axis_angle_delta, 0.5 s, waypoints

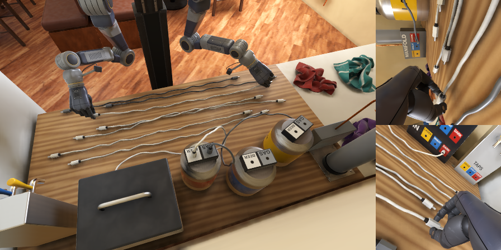R 339 -365 43, 9 0 -100, 100 -3 9, 4, tips 15 32 124, 16 58 126, 7 45 63, -10 43 56, -22 42 51. L 368 491 32, 0 74 -67, -100 -1 -1, 5, tips 14 -33 124, 16 -60 125, 7 -45 63, -11 -43 56, -22 -42 51. Base. Camera 911 -91 736, -50 15 -85, 28 96 0

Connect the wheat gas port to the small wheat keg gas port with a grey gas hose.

right position: 0.0 0.0 -2.5; rotation: -0.14 -0.98 -0.12 0.1; gripper: 0.0; thumb: 0.2 1.6 -0.5; index: 0.2 -1.5 -0.6; middle: 0.0 -0.1 0.0; ring: 0.0 -0.1 0.0; little: 0.1 -0.1 0.0
left position: 0.0 0.0 -1.8; rotation: -0.70 -0.39 -0.59 0.1; gripper: 0.0; thumb: 0.1 -0.7 -0.2; index: 0.1 0.8 -0.3; middle: 0.0 0.0 0.0; ring: 0.0 0.0 0.1; little: 0.0 0.0 0.1
base: 0.0 0.0 0.0
